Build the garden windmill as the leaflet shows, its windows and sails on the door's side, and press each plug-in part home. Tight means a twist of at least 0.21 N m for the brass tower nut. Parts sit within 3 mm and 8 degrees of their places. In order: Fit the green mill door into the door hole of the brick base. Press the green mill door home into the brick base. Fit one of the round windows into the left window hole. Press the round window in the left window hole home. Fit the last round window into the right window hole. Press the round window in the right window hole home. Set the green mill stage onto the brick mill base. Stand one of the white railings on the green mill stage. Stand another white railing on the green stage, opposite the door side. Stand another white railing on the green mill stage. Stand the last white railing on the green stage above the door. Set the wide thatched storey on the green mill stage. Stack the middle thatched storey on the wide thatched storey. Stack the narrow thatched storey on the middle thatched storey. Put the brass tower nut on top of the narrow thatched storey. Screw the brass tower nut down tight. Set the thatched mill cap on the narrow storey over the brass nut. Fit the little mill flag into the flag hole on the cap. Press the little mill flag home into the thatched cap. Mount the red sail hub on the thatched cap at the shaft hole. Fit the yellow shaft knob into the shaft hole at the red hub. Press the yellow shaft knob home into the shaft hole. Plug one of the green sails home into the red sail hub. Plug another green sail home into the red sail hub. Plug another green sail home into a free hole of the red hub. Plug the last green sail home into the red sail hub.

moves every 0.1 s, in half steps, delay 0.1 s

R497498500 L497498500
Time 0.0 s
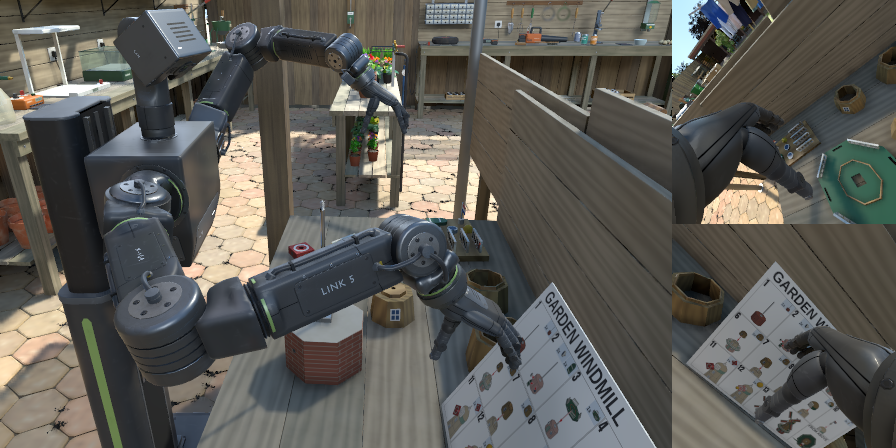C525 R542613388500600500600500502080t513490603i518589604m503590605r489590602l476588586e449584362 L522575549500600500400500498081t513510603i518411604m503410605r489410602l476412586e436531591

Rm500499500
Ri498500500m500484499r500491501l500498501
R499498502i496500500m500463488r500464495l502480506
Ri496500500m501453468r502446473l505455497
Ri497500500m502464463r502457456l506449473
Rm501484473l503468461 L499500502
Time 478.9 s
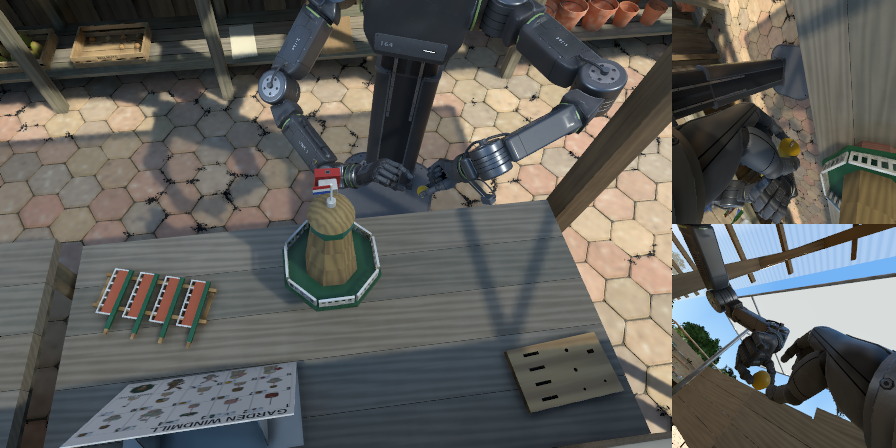C560 R540709402587515453517402502023t513514604i513565606m505537562r492534556l482533551e458708480 L552711397424563484470444423014t512480604i513444605m505462553r492464547l482465542e637657428

R542506480
R544506478
R539506482
R532504485
R521502491
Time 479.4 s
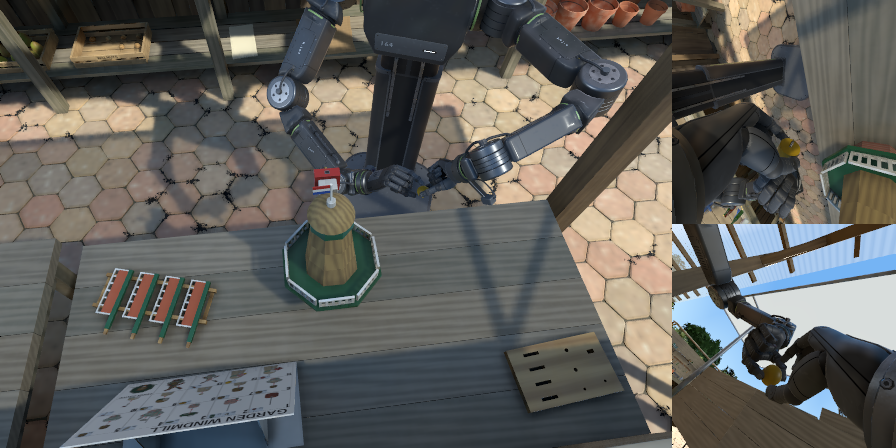C560 R548711398588514454517402502023t513514604i513565606m505537562r492534556l482533551e465708475 L552711396424563484470444423014t512480604i513444605m505462553r492464547l482465542e637657428

hold
hold
hold
hold
hold
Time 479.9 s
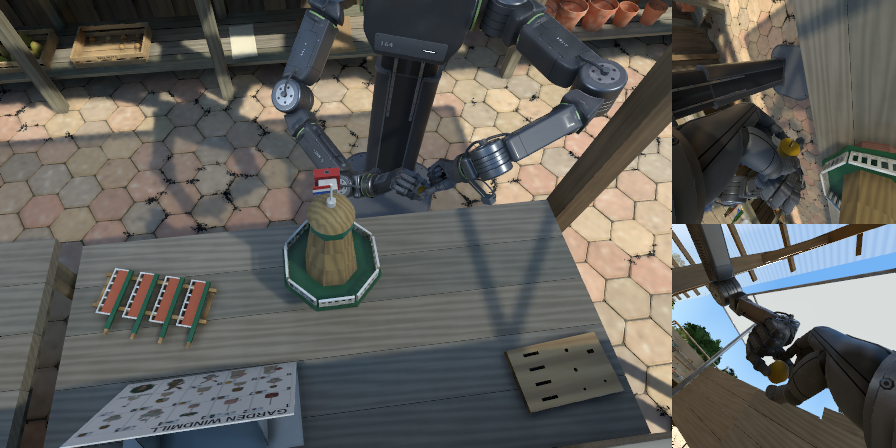C560 R550711396588515454517402502023t513514604i513565606m505537562r492534556l482533551e468709474 L552711397424563484470444423014t512480604i513444605m505462553r492464547l482465542e637657428

hold
hold
hold
hold
hold
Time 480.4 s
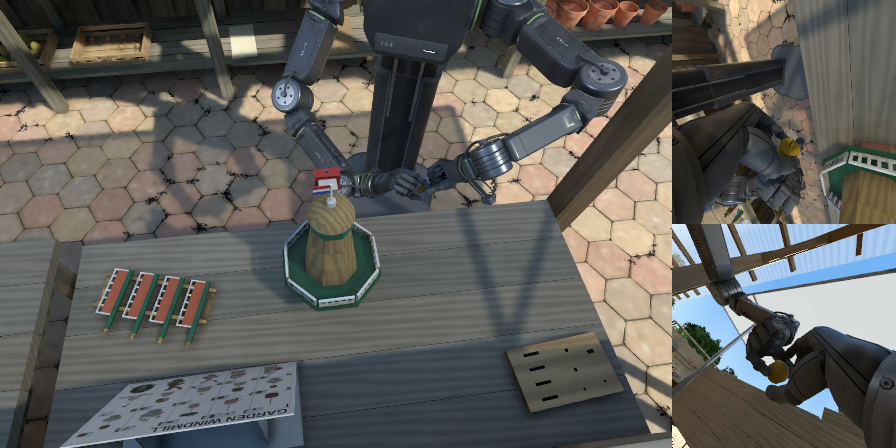C560 R550711396588515454517402502023t513514604i513565606m505537562r492534556l482533551e468709474 L552711397424563484470444423014t512480604i513444605m505462553r492464547l482465542e637657428

hold
hold
Rt500502500i500498500
Rt500507500i500492500
Rt500503500i500495500
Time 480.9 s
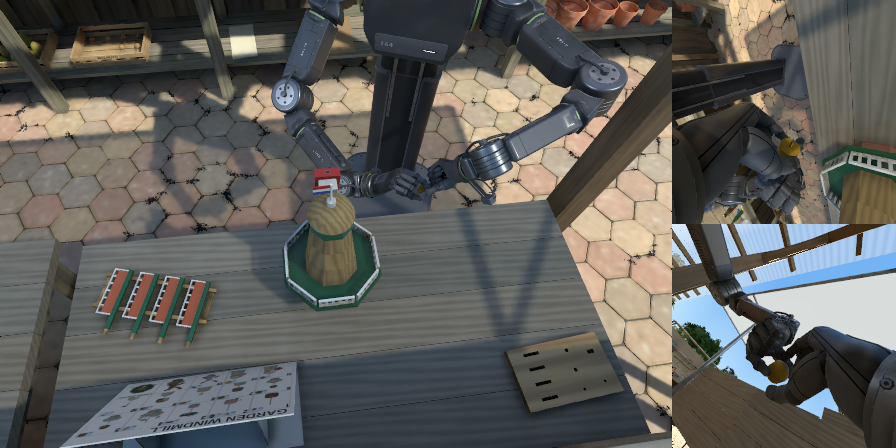C560 R550711396588515454517402502023t513515604i513564606m505537562r492534556l482533551e468709474 L552711397424563484470444423014t512480604i513444605m505462553r492464547l482465542e637657428

Rt500506500i500494499m500500499r500500499l500500499
Rt500501500m500500501
Rt500503500i500495500m500500501
Ri500497500m500500501
Rt500507498i501492498m500500498r500500499l500500499
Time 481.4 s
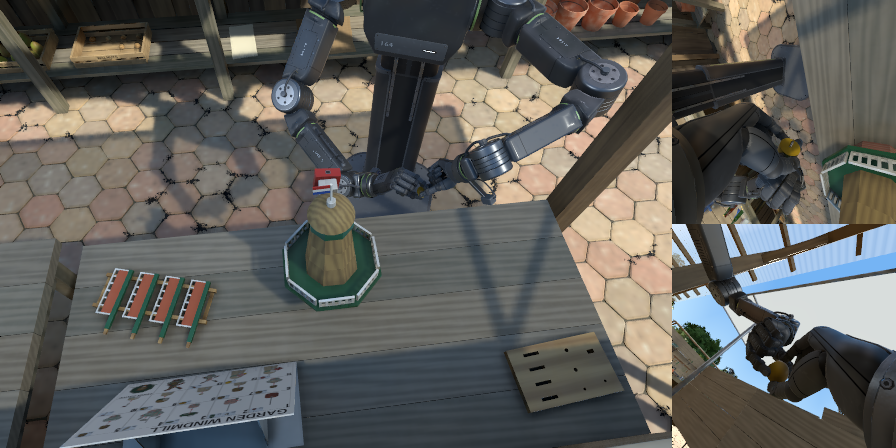C560 R550711396588515454517402502015t513520604i513558605m505536563r492534555l482533550e468709474 L552711397424563484470444423014t512480604i513444605m505462553r492464547l482465542e637657428

Rt501512497i502488496m500500497r500500497l501500498
Rt501513497i502487496
Rt501513497i502487496m500500497l501501498
Rm500500497r500500498l501500498
Rr500500498l500500498
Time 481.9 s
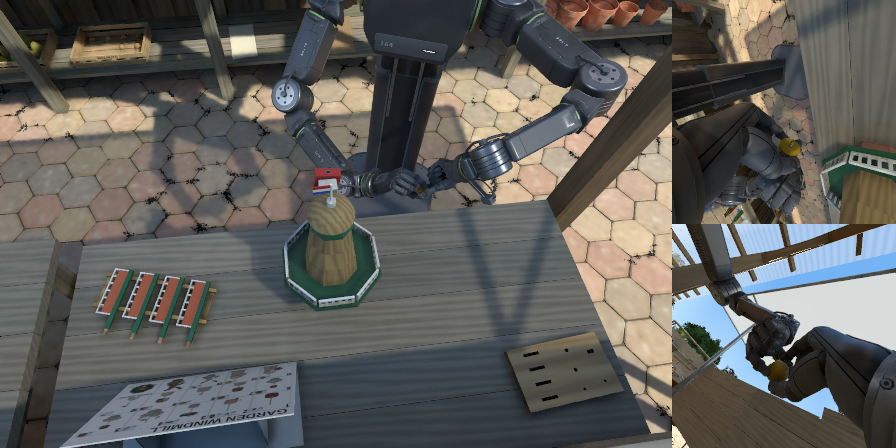C560 R550711396588515454517402502012t513521604i513556605m505537560r492534552l483533548e468709474 L552711397424563484470444423014t512479604i513444605m505462553r492464547l482465542e637657428

Rm500500497r500500498l500500498
hold
Rt501507498i501493498m500500499
Rt500501500i500499500m500500501r500500501l500500501
Rt500499500i500501500m500500502
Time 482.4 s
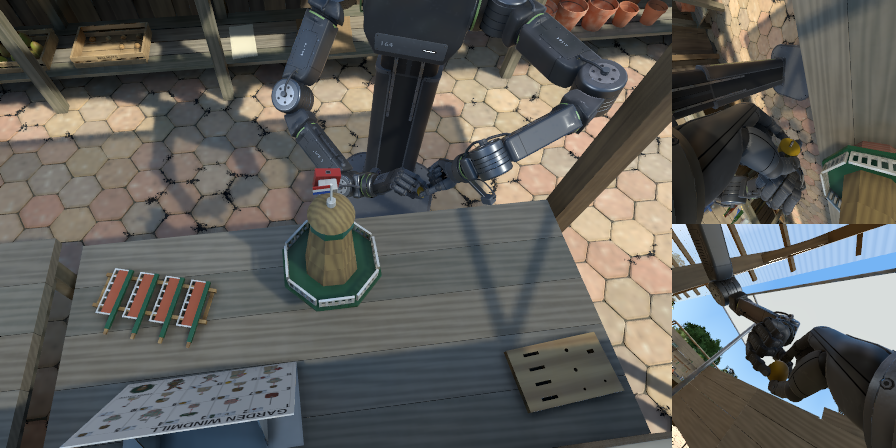C560 R550711396588515454517402502013t513521604i513557605m505537556r492533550l482533545e468709474 L552711397424563484470444423014t512479604i513444605m505462553r492464547l482465542e637657428

Rt500498500i500501500
Rt500498500i500502500
Rt500498500i500502500
Rt500498500
Rm500500502r500500501l500500501
